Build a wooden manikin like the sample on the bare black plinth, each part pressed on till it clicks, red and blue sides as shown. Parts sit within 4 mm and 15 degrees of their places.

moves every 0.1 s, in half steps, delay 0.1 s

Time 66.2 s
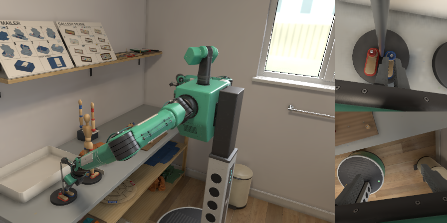C521 R534674744501600500550500587110e626625746 L378726529452584526548500588010e463627467

hold
hold
L499506501
L496514504
L496516504
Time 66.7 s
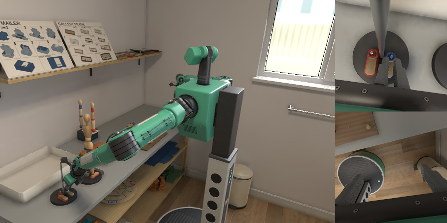C521 R534674744501600500550500587110e626625746 L378727529452584526548500588010e462627467

L497510503
L499504501
hold
hold
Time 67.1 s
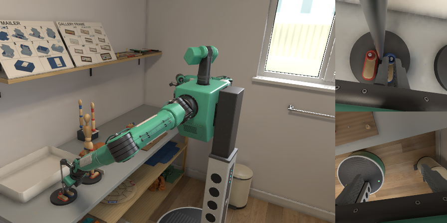C521 R534674744501600500550500587110e626625746 L376729530452584526548500588010e461630468

L501498499500500500490
hold
hold
hold
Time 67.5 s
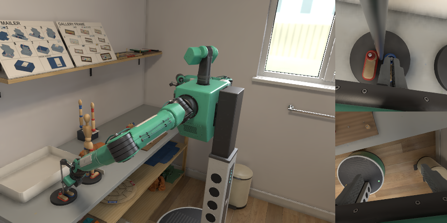C521 R534674744501600500550500587110e626625746 L376729530452584526548500588004e461630468

hold
hold
L500504500
L499508501
L499516501
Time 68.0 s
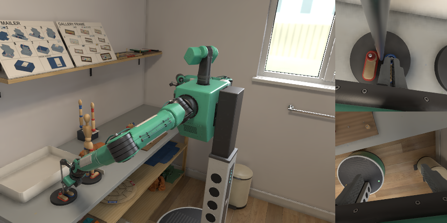C521 R534674744501600500550500587110e626625746 L376729530452584526548500588004e461630468

L499524501e490514510
L501524501e490512510
L501520501e493510507
L503508500e499502501
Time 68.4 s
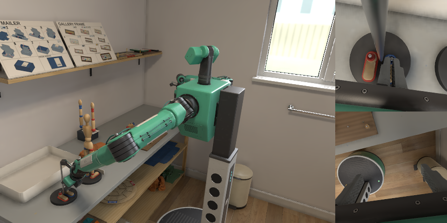C521 R535674744500600500550500587110e626625746 L376730530451583526548500588004e461630469

L506494497e504494496
L506492497e499492499
hold
hold
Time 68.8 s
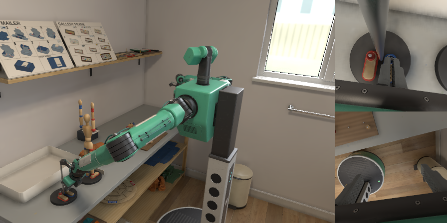C521 R533674744501600500550500587110e626626746 L376730530452584526548500588004e461629468

hold
L503494500
L503498500501500501510
L503498500501500501506
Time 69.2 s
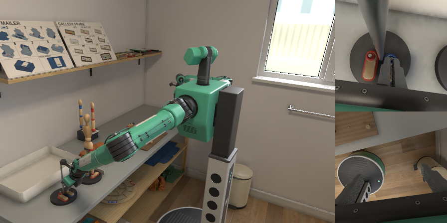C521 R534674744501600500550500587110e627625746 L376730530452584526548500588004e460629468

hold
hold
L504496499
L513478493
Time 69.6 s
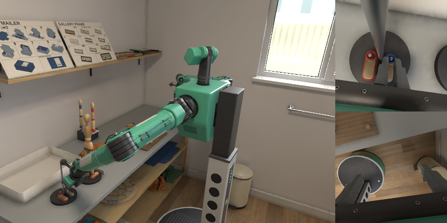C521 R534674744501600500550500587110e626625746 L376730530452584526548500588010e461629468

L525456489
L541434496
L554426509500502500500
L566434533500504500500
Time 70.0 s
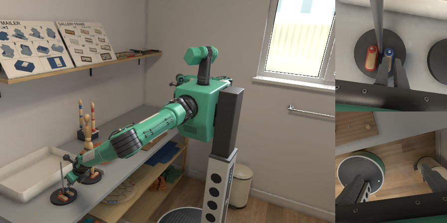C521 R534674744501600500550500587110e626625746 L382720529452584526548500588010e465623465

L576454557500504500500
L579474574500504500500
L580484578501506501500
L583492578503508503500
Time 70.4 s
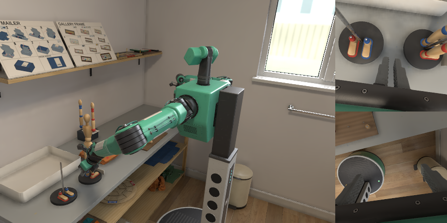C521 R534674744501600500550500587110e626626746 L398712541452584527550500586010e470617462

L585494577503508503500
L587494574506510506500
L587494571507510510500
L582494571508510511500
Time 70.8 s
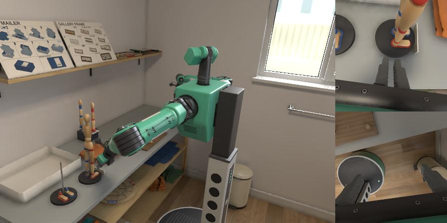C521 R534674744501600500550500587110e626626746 L415710557451581532556500583010e468620463

L569494570510508510500
L542496545
hold
hold
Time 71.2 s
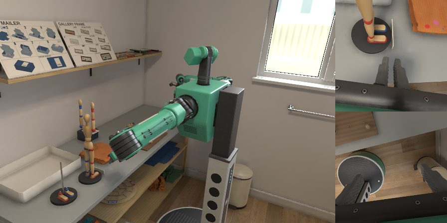C521 R534674744501600500550500587110e626626746 L427710569448576538559500581010e464626466

hold
hold
hold
L500500500
L499500499
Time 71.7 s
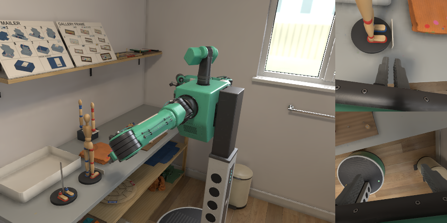C521 R534674744501600500550500587110e626626746 L427710569448577538559500581010e464626466

hold
hold
hold
B499498496
L501500499 B496493485
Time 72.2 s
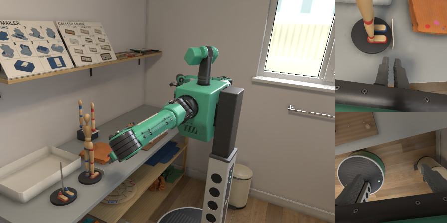C521 R534674744501600500550500587110e626626746 L426710569448577538559500581010e464626466

B491486469
B486478454
B482472442
B479469434
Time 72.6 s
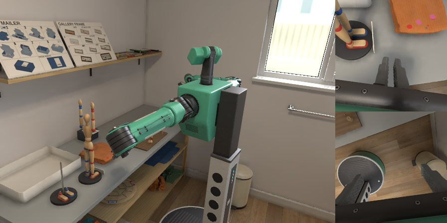C521 R556673750501600500559499581110e644625744 L431710587453577544567499574010e459626477

B478468430
B478467429
B480470434
B483474444
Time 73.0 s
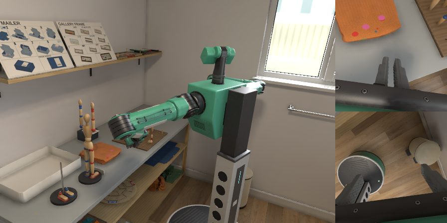C521 R598674756501600500572500569110e688625732 L446710617461577551579500561010e453626508

B487480457
B492487472
hold
hold
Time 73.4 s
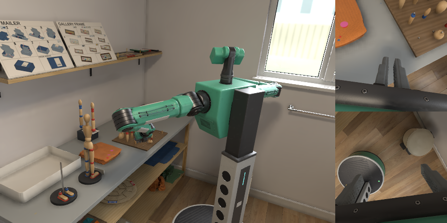C521 R629674755500600500580500559110e714626719 L460710637468577556586500550010e452626528

hold
hold
hold
hold
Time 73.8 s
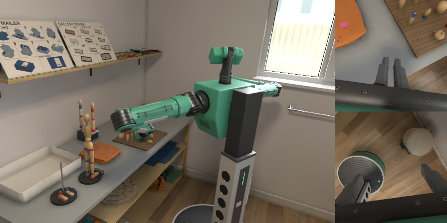C521 R629674755501600500581500559110e714626719 L460710638468577556587500550010e452626528

hold
hold
L496498538504512501523
L494496579507522504500
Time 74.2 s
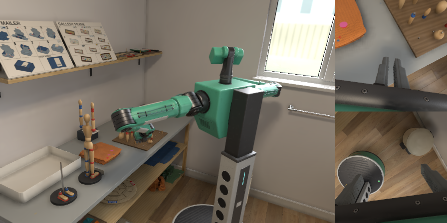C521 R629674755501600500581500559110e714626719 L460710638468577556587500549011e452626528

L494496605510526504500
L497494613510524504500
L501494615513518504500
L507492615514512506500
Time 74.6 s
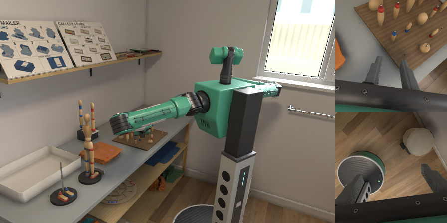C521 R629674755501600500581500559110e714626719 L458710658476572565594500534033e448636539

L508490613514506506500
L510488615516500504500e490558595
L511484613513498504500
L511482613511496503500
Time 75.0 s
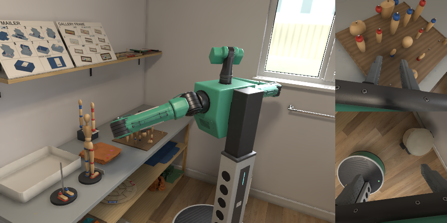C521 R629674755501600500581500559110e714625719 L460708685477564574596500530033e445649556

L508482610508496503500
L505484610508496503500
L500492607506496503500e511530602
L495506598504496501500e514524596
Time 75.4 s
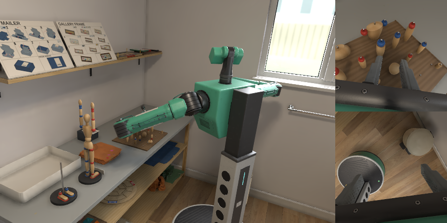C521 R629674755501600500581500559110e714625719 L461705707475559577595500531033e446659578

L491518579
L491528554
L493518527
hold
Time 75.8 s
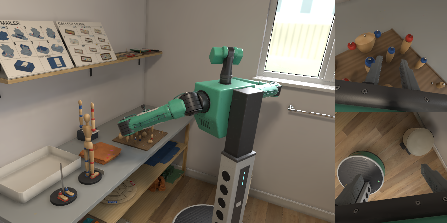C521 R629674755501600500581500559110e715625719 L459709725473558577594500533033e449664594

L499498496
hold
L500500497
hold
L497512508
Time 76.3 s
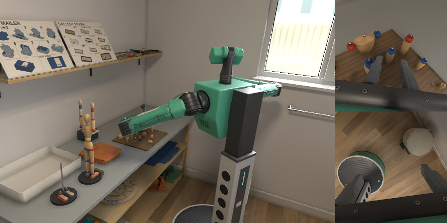C521 R629674755501600500581500559110e715625719 L459709725473558577594500533033e449664595

L491532528
L487546544
L486544545
L486536540
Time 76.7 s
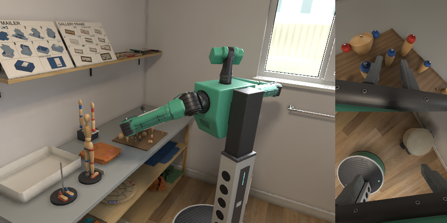C521 R629674755501600500581500559110e715625719 L458714730473558577594500533033e452667600

L489526531
L491518523e510500530
L494512517
L494506511
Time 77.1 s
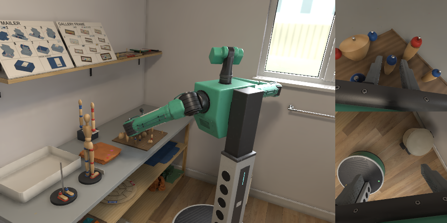C521 R629674755501600500581500559110e715625719 L455721738473558577594500533033e455669607

hold
hold
L500498497500500500467
L500498497
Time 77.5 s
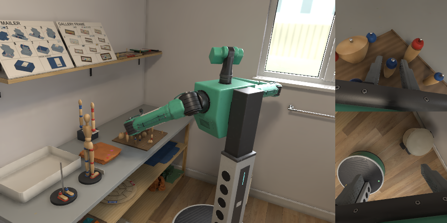C521 R629674755501600500581500559110e715625719 L455723740473558577594500533033e456669609

hold
hold
hold
hold
L500482497
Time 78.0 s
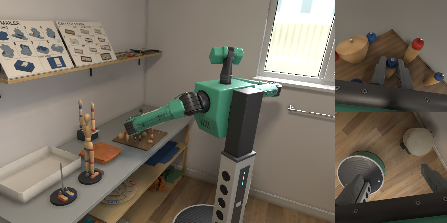C521 R629674755501600500581500559110e715625719 L455723740473558577594500533019e456669609

L501464496
L504448490
L511440480500502500500
L528434460500504500500
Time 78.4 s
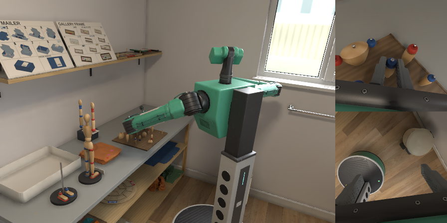C521 R629674755500600500581500559110e715625719 L455715739473558577594500533019e454667608

L545434441500504500500e475474457
L560444424500506500500e476478448
L568454418500508500500e480482443
L571456418499514499500
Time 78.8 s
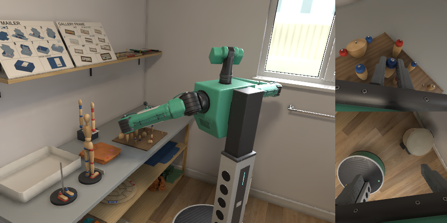C521 R629674755501600500581500559110e715625719 L466703727476558578596500529019e449662599

L568448421499520499500
L564442420500528500500
L561440417501534499500
L558442411501536499500
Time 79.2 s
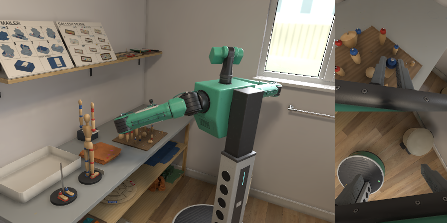C521 R629674755500600500581500559110e715625719 L480692710489558580599500514019e445656586

L558446408501536499500e482436422
L557452410501536501500e487434428
L551458418500532500500
L533472448501520499500
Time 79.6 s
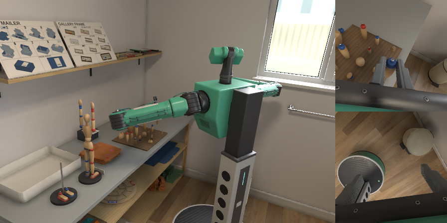C521 R629674755501600500581500559110e715625719 L492681692509558581599501489019e441644569

hold
hold
hold
hold
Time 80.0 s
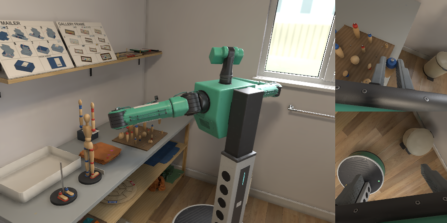C521 R629674755501600500581500559110e714625719 L495679688514557581599500483019e441639563

hold
L501498496
hold
hold
hold
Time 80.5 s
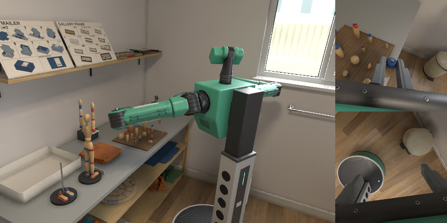C521 R629674755501600500581500559110e714625719 L495679688514557581599500483019e441639563

B501502503
B502507515
B505515531
B507523546
B509530557
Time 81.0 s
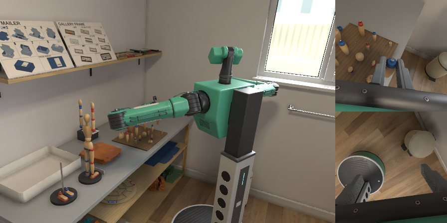C521 R620674755500600500578500563110e706625723 L489679682510557581599500487019e440639555

B510535567
B510536572
B510535571
B509534567
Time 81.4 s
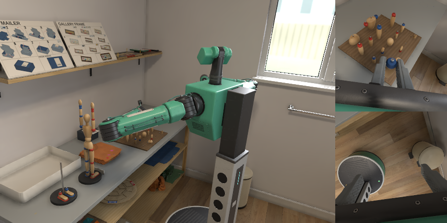C521 R577674751501600500565500576110e669626736 L462679655495557582600499506019e438639521

B508530559
B507523547
B505516532
B503508516
